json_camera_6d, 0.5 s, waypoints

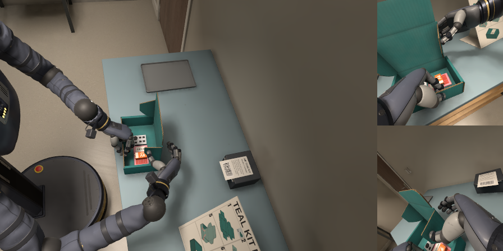R -98 83 930, -45 -57 69, 89 -32 32, 59, tips 15 8 125, 21 82 126, 4 82 126, -12 83 122, -28 85 110. L -245 102 1013, -5 80 60, -98 9 -20, 0, tips 15 -39 124, 22 -51 126, 7 -51 125, -10 -42 56, -22 -42 51. Camera 1873, 14 -49 -86
{"right": {"position": [-0.098, 0.083, 0.930], "rotation": [-0.040, -0.756, -0.654, 0.890, -0.324, 0.320], "gripper": 0.059, "thumb": [0.015, 0.008, 0.125], "index": [0.021, 0.082, 0.126], "middle": [0.004, 0.082, 0.126], "ring": [-0.012, 0.083, 0.122], "little": [-0.028, 0.085, 0.110]}, "left": {"position": [-0.245, 0.102, 1.013], "rotation": [0.216, 0.597, -0.772, -0.975, 0.091, -0.202], "gripper": 0.000, "thumb": [0.015, -0.039, 0.124], "index": [0.022, -0.051, 0.126], "middle": [0.007, -0.051, 0.125], "ring": [-0.010, -0.042, 0.056], "little": [-0.022, -0.042, 0.051]}}

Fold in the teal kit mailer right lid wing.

{"right": {"position": [-0.096, 0.074, 0.930], "rotation": [-0.038, -0.756, -0.654, 0.891, -0.321, 0.320], "gripper": 0.055, "thumb": [0.018, 0.013, 0.124], "index": [0.020, 0.082, 0.126], "middle": [0.004, 0.082, 0.126], "ring": [-0.012, 0.083, 0.122], "little": [-0.028, 0.084, 0.110]}, "left": {"position": [-0.246, 0.105, 1.018], "rotation": [0.218, 0.602, -0.768, -0.974, 0.088, -0.207], "gripper": 0.000, "thumb": [0.019, -0.072, 0.107], "index": [0.018, -0.033, 0.118], "middle": [0.004, -0.037, 0.116], "ring": [-0.010, -0.042, 0.056], "little": [-0.022, -0.042, 0.051]}}
